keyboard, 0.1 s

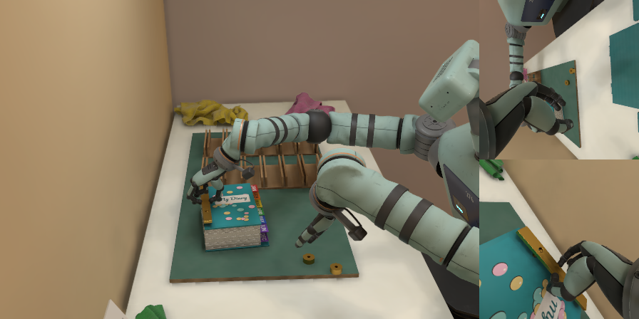R -105 714 1229, -3 99 12, -99 -2 -12, 7, tips 15 26 91, 16 53 92, 5 38 52. L 101 598 892, -56 82 9, -46 -22 -86, 26, tips 13 -20 105, 20 -59 105, 6 -59 105. Base. Camera 800, -1 44 90, 100 3 0

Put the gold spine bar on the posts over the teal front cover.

R> f2 x7
